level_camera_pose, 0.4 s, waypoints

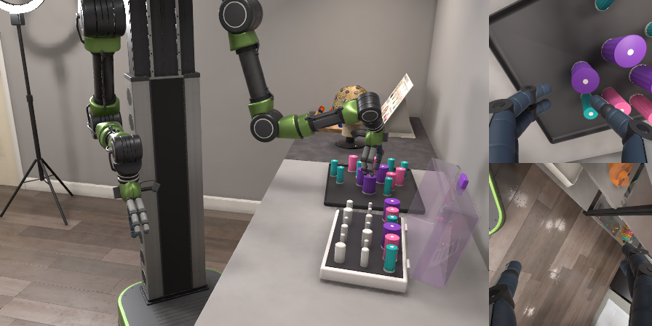R -301 603 1154, 21 87 -45, 37 -49 -79, 126, tips 0 -75 146, 12 74 147, -12 74 147. L 440 532 1474, 1 100 -2, 62 1 78, 50, tips 0 34 146, 12 -33 147, -12 -33 147. Base. Camera 636, 0 33 94, 100 0 0
R425651538521587455537451421126t500500500i500500500m500500500 L610633619501600498562501578050t500500500i500500500m500500500 B500500500

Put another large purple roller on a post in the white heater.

L611636625500600500558500581050t500499499
